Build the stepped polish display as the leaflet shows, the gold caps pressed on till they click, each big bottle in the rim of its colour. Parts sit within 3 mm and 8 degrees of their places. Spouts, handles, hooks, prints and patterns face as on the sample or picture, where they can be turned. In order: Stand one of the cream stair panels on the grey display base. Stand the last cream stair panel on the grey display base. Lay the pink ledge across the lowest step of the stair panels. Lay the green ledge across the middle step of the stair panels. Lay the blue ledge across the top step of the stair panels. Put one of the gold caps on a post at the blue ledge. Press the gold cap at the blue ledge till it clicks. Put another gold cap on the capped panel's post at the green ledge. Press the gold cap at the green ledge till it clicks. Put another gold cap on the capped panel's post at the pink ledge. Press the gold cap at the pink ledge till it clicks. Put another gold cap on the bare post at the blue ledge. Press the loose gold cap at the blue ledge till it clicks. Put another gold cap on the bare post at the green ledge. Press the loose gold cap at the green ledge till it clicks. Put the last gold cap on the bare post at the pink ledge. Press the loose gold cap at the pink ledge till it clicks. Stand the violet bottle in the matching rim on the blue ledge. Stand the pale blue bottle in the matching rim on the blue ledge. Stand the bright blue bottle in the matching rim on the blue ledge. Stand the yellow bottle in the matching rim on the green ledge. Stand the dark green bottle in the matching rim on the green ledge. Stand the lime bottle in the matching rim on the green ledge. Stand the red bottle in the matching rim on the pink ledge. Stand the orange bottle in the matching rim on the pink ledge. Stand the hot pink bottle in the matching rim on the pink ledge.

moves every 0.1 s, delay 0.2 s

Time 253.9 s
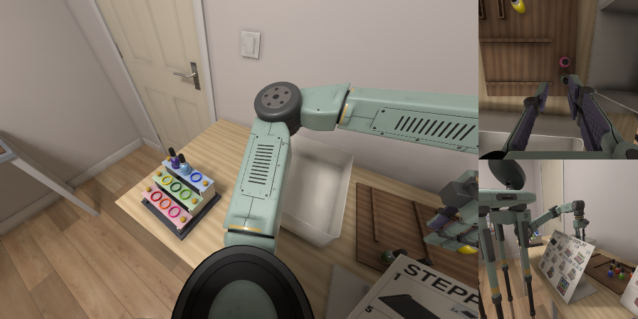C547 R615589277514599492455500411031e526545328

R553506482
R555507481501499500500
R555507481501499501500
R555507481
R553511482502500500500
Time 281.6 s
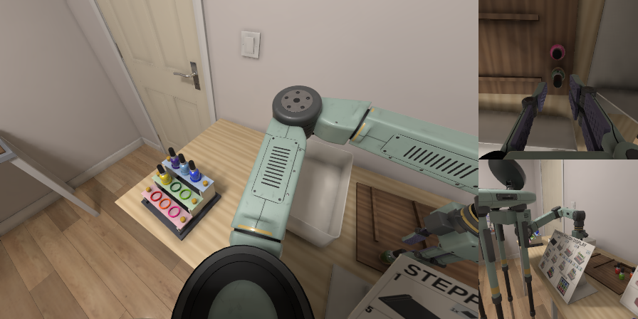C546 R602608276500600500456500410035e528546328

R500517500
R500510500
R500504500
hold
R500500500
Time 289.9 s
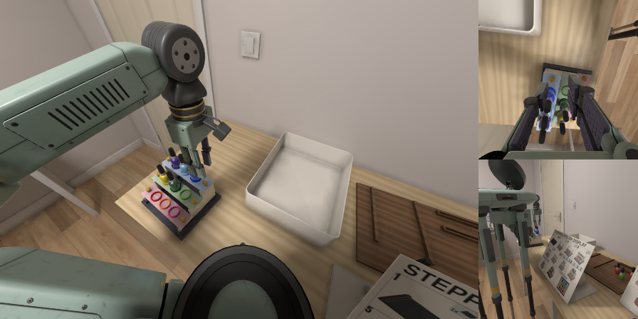C546 R482576315501600497456498410031e416538257

R556506485499500496500e510496537
R555506484499500496500e513497541
R555507485498500496500e517499547
R556506485498500496500e521505556
R558506484499500496500e528512566
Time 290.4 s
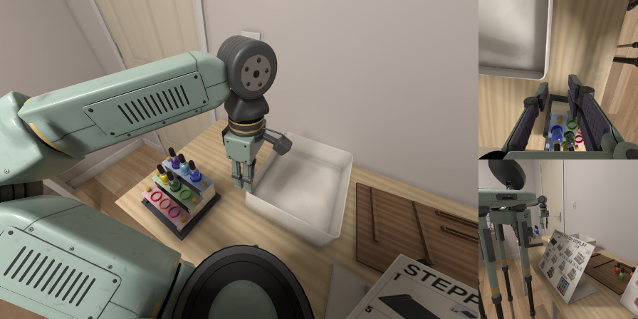C546 R508578308506600495456498410031e423536277

R557506485499500496500e534510562
R557506485498500496500e541507558
R555506485498500496500e545506552
R556506484499500496500e552512554
R557506484499500496500e556509547
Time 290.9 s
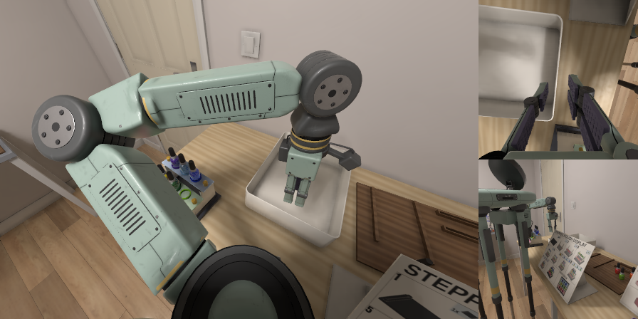C546 R537581300511599492456498410031e442539308

R557506485498500496500e557507538
R557506485498500496500e558505531
R555505485499500495500e558508526
R555505485499500495500e558510522
R557506484499500496500e558502514
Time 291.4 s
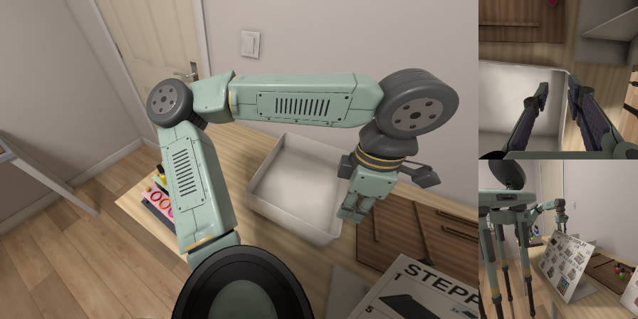C547 R569585291517598490456498410031e473542327

R556506485499499496500e555499507
R556506485499499496500e558509507
R555506486499500496500e556513505
R555506486499500496500
R556506486499500496500
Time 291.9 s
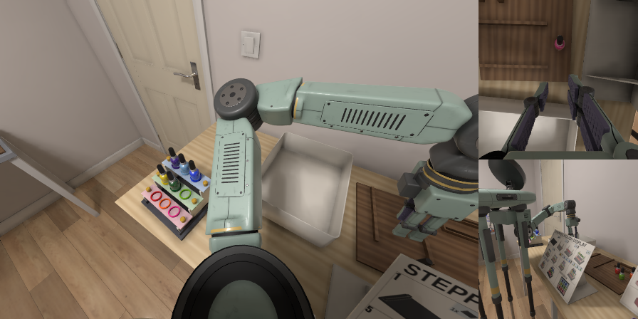C547 R599588282522597487456499410031e504545332

R556506486499500496500
R556506486499500496500
R556506486499500496500
R557506485499500496500
R557506486500500496500
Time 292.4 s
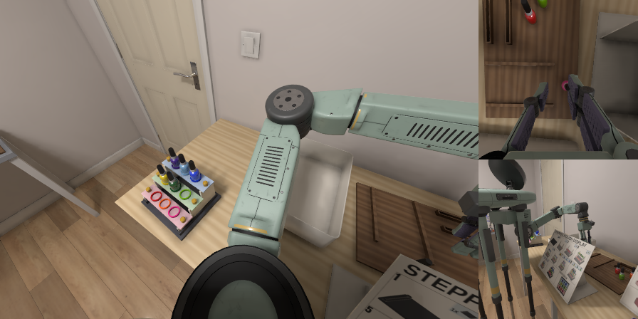C547 R625590275527595485456498410031e530546327

R556506486500500497500
R557506486499499497500
R557507486499499497500
R556507487500500496500
R554510487
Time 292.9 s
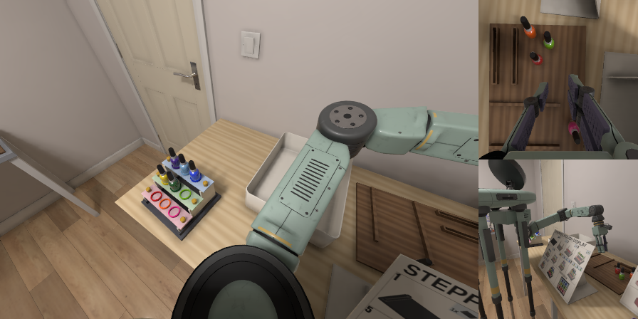C546 R654593266530594483456498410031e554549313

R552515488500500497500
R541521492
R527524495
R514521499
R506516501
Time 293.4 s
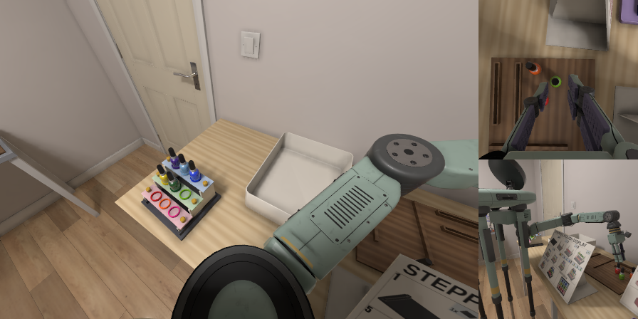C547 R678603260533593483456499410031e571556297

hold
R500503501
hold
hold
R500506500
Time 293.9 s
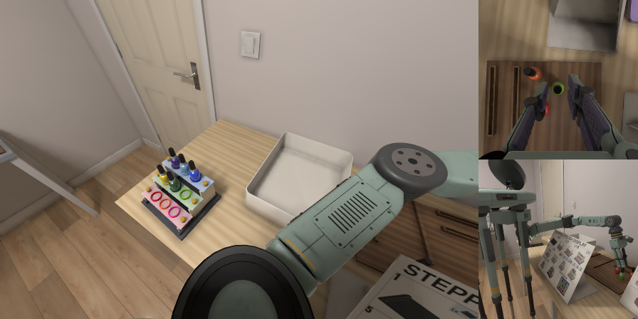C546 R678606260534593483456500410031e572558297

R500512500
R500518500
R500519501
R500516501
R500510500
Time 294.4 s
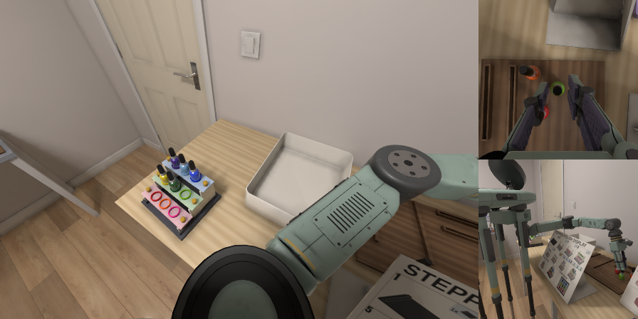C546 R678612260534593483456500410031e572561298

hold
hold
hold
R500500500500500500469
hold
hold
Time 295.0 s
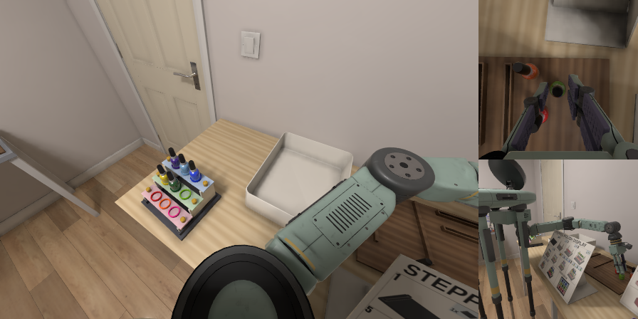C546 R678615260534593483456500410031e572563298

hold
hold
hold
hold
hold
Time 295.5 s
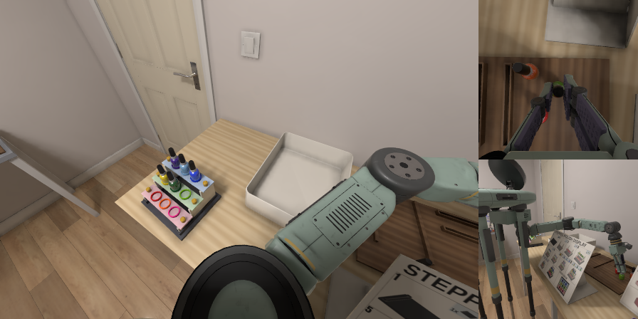C546 R678615260534593483456500410016e572563298

hold
hold
R500493500
R500483500
R499467502
R498456506
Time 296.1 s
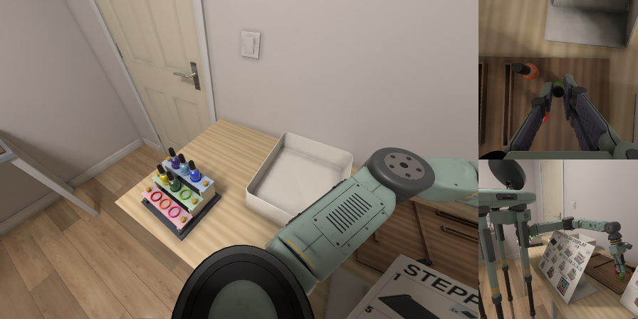C547 R678613260534593483456500410016e572561298

R495453514
R491457521
R487470532500499500500
R483481539
R480490545500498500500
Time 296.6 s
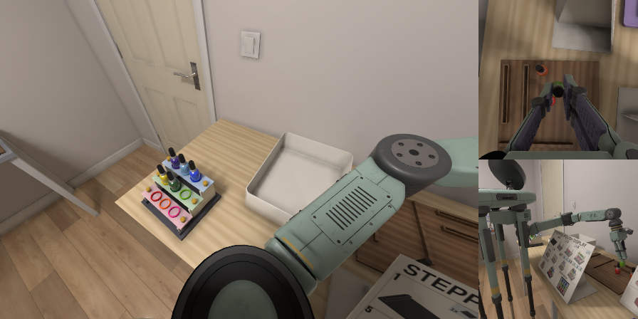C546 R675592267534593483456500410016e568552300

R476493549500497501500
R473495549500497501500
R472496549
R471495547500497500500
R468495547500497500500
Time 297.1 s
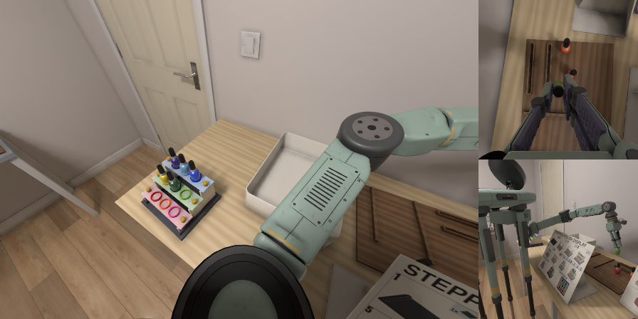C547 R662587294534593485460500408016e553550314

R465495544500497500500
R464495541500497501500
R460495540500496501500
R458495538500496501500
R457495535500497500500
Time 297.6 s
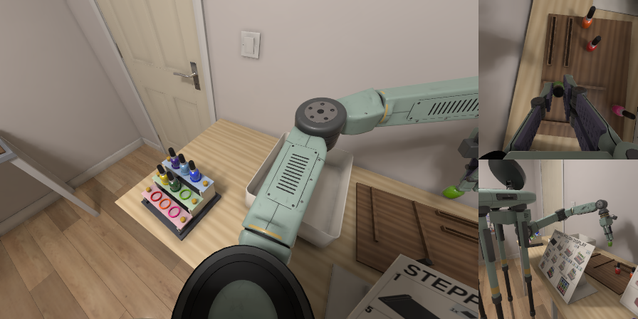C547 R645584315535593487465500406016e534549326

R454495532500497500500
R451495528500496501500
R450495524499496501500
R449496521499496501500
R447496518500497501500e451505504
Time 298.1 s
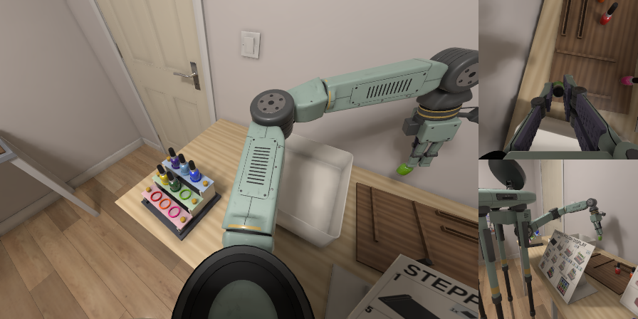C546 R618581334537593490473500404016e509549333

R446495513500497501500
R446495510500496501500
R444495507500496501500
R444495504499496500500
R444495501499496500500
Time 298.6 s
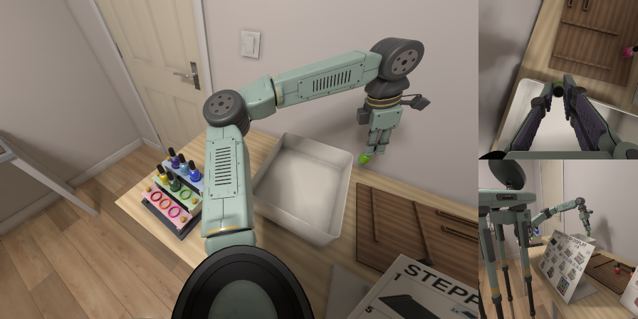C546 R593579340537593493479501402016e482550333

R445495499499496501500
R444495496500496501500
R444495494500497501500
R444495493499497501500
R445495492499496501500
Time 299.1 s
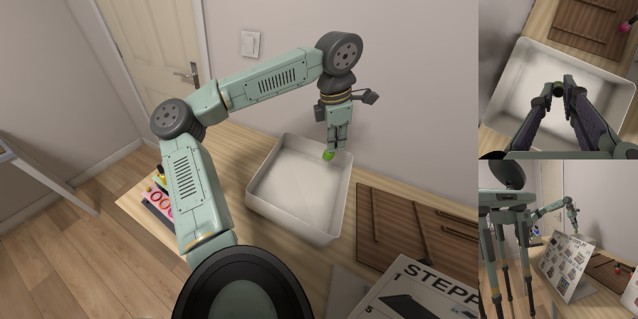C547 R563576340538593495486501401016e455553324

R445495490499496501500
R445495489499497500500
R445495489499497500500
R446495489499497501500
R444495488500496501500
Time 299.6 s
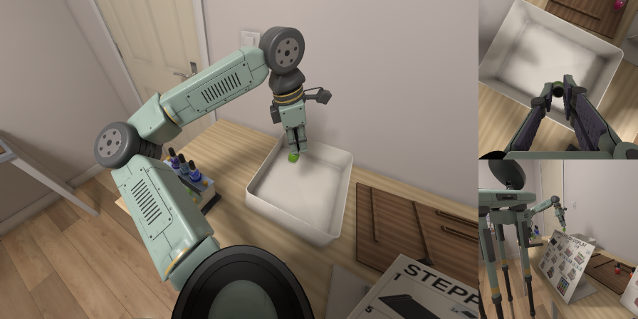C546 R534574335538592497493500400016e433559308

R445495487500497501500e468508457
R446495487499497501500e470498450
R445495487499497501500e473491443
R445496487499497500500e476490438
R444498488499497500500e481492439
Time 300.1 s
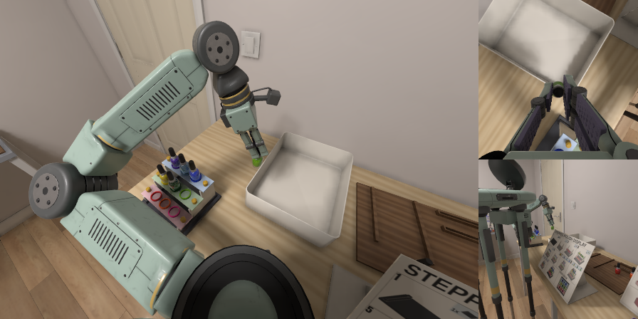C547 R505571328537593500499500400016e416562283

R446500488500497501500e487490439
R445503488500497501500e492489439
R445508489e496491442
R446513491499498500500e499495450
R451522492e502496456
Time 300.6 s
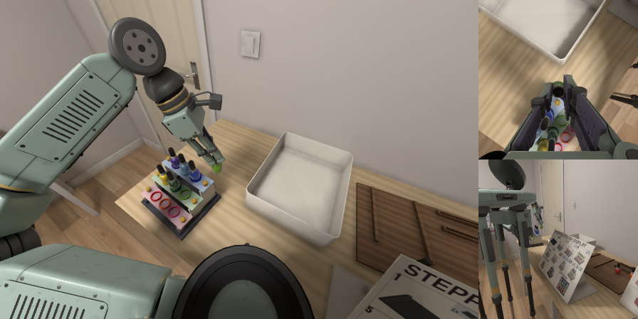C546 R475571322538593502505500400016e409557251

R457529493500499501500e501506465
R470533495e499517479
R483532498e498520489
R493525500
R498515500
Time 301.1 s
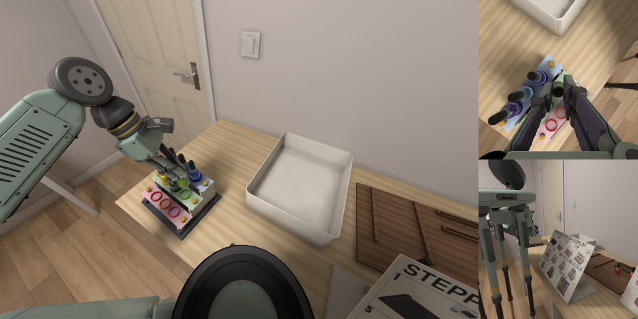C546 R454585318538593502506500400016e409563236

R500506500
hold
hold
R500502501
R499505502500500499500
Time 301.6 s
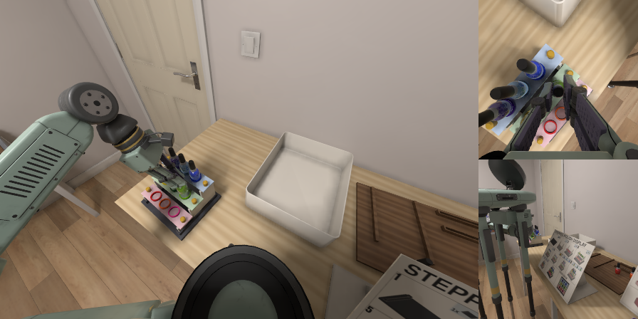C547 R453590318537593502506500400016e409565235

R499508501
R500509500
R500508500
R500506500
hold
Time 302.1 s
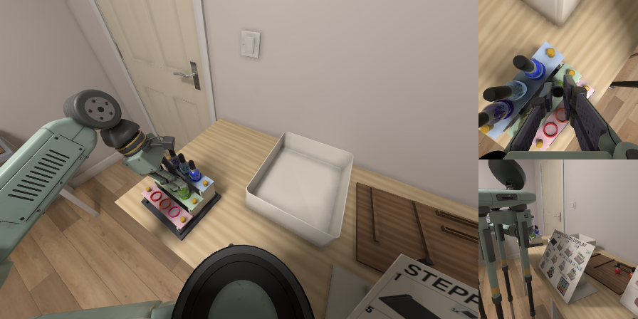C546 R453594319538592502506500400016e409567235

hold
hold
R500500500499500500511
hold
hold
hold
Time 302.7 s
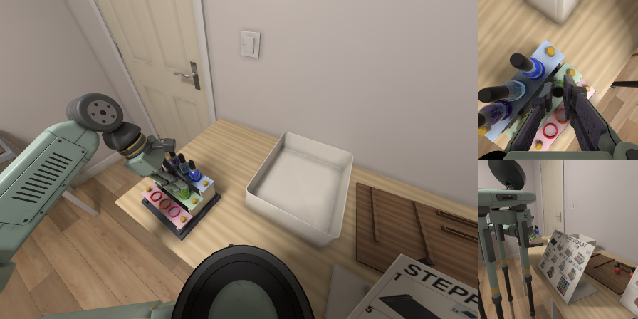C546 R453595319538592501506499400018e409568235

hold
hold
R500496500
R500488501501500500500
R500478501
R500469500
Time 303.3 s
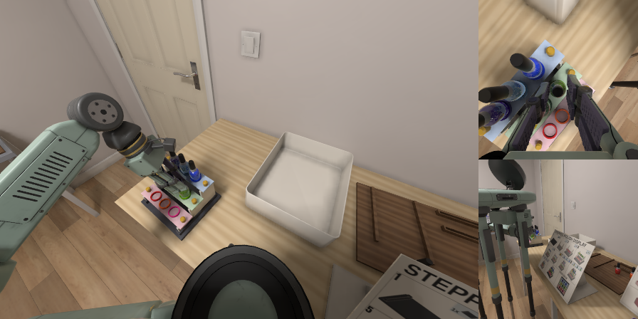C547 R453594319538592501506499400027e409567235

R507468498
R517473497e503480504
R531484494e503482503
R544493491500501501500e502487505
R553500489500502501504e502487508
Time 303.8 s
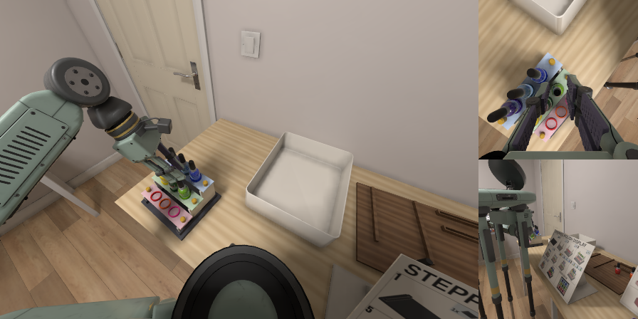C546 R460579318538593502506500400027e410557237

R555504488e503486510
R555505489500502500500e503484513
R555505489500503500500
R556504488500503501500
R555504488500502501500
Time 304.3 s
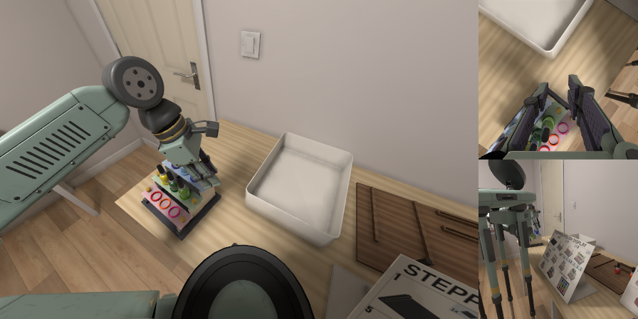C546 R485580312536593501503500400031e412549244

R556505488500503501500
R555505489500503500500e511485546
R556505489500503500500e512497562
R556505489500503500500e517505574
R556504489500503501500e527503578
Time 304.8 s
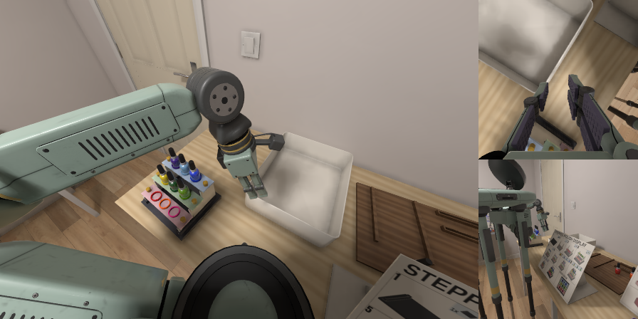C546 R517583305532595499498500400031e417539266

R555504489500503501500e537502577
R556504489500503501500e546502575
R555504489500503501500e555504571
R555504489501503501500e562507565
R556505489501503501500e568508557
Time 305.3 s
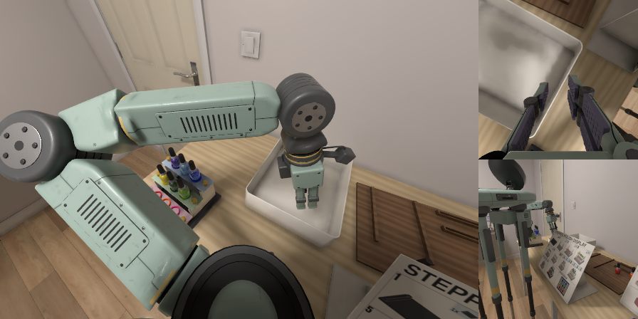C547 R546585299529596497492499400031e439540306

R556505488500503501500e572508548
R555504489500503501500e571506537
R555504489501503501500e572509530
R557505489501504501500e571504520
R557505489501503501500e570506513
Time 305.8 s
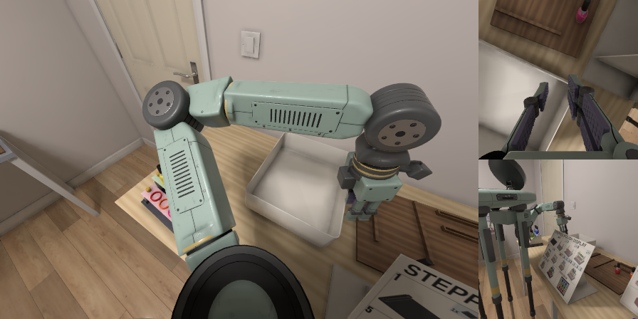C547 R572587294525597496487499401031e476543329

R555504489501503501500e567509508
R555504489500503501500e563505501
R555505489500503501500e558499494
R557505489501503501500e558497489
R556505489501503501500e555499486
